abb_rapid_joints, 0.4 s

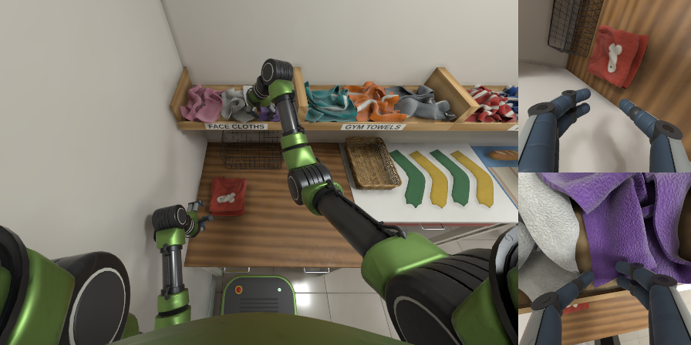R joints -16 47 74 26 -94 109, 740 -14 1211, 29 -14 -95, -5 -99 13, 31, tips 0 -24 146, 12 24 147, -12 24 146. L joints 11 -24 128 11 -102 1, 403 239 997, 68 -3 -73, -71 -24 -66, 40, tips 0 29 146, 12 -28 147, -12 -28 147. Torso joints 777. Base. Head 0 57. Camera 101 1 1769, 54 0 -84, 0 -100 0
T_ROB_R: MoveAbsJ [-15.7,47.0,73.5,26.4,-94.5,109.5], vmax, fine, tool0;
T_ROB_R: g_MoveTo 31.0;
T_ROB_R: Set_thumb [0.0,-24.0,145.5];
T_ROB_R: Set_index [11.5,24.1,146.8];
T_ROB_R: Set_middle [-11.5,24.1,146.2];
T_ROB_L: MoveAbsJ [10.8,-23.9,127.8,11.2,-101.8,1.2], vmax, fine, tool0;
T_ROB_L: g_MoveTo 40.3;
T_ROB_L: Set_thumb [0.0,29.4,145.7];
T_ROB_L: Set_index [11.5,-27.9,146.6];
T_ROB_L: Set_middle [-11.5,-28.0,146.8];
Set_torso [777.0];
Set_base [0.0,0.0,0.0];
Set_head [0.0,57.2];

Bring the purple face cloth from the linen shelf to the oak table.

T_ROB_R: MoveAbsJ [-14.4,51.6,66.4,29.9,-95.8,109.9], vmax, fine, tool0;
T_ROB_R: g_MoveTo 32.7;
T_ROB_R: Set_thumb [0.0,-25.3,146.1];
T_ROB_R: Set_index [11.5,24.0,146.9];
T_ROB_R: Set_middle [-11.5,24.3,146.2];
T_ROB_L: MoveAbsJ [10.8,-24.1,128.0,11.2,-101.8,1.1], vmax, fine, tool0;
T_ROB_L: g_MoveTo 39.9;
T_ROB_L: Set_thumb [0.0,29.2,145.6];
T_ROB_L: Set_index [11.5,-28.7,146.5];
T_ROB_L: Set_middle [-11.5,-27.8,146.9];
Set_base [0.0,0.1,0.0];
